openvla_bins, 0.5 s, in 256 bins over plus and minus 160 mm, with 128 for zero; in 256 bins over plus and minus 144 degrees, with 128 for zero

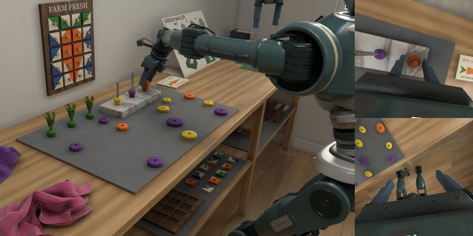R 326 -349 1332, -6 91 42, 74 -24 63, 110. L -126 -150 1453, -43 71 55, 48 -34 81, 46. Base. Camera 1366, 6 -91 -42

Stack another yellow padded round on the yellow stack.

128 128 128 128 128 128 255 166 132 113 128 128 128 113 128 128 128
